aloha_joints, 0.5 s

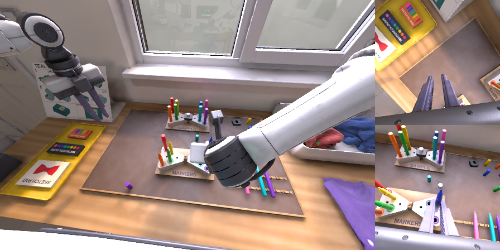R joints 116 12 -118 133 -118 75 127, 395 -48 133, 57 0 -82, 0 -100 0, 13. L joints 119 62 -113 97 104 -91 -88, 460 361 210, 0 0 -100, 87 -50 0, 21. Torso joints 319. Base. Camera 149 8 528, 68 6 -73, 9 -100 0
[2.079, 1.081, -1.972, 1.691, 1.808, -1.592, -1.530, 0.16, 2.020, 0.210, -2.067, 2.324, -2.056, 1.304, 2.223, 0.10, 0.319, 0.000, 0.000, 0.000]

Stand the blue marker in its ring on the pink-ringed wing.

[2.080, 1.082, -1.971, 1.691, 1.809, -1.593, -1.530, 0.16, 1.954, 0.034, -2.130, 2.278, -2.237, 1.425, 2.411, 0.00, 0.319, 0.000, 0.000, 0.000]
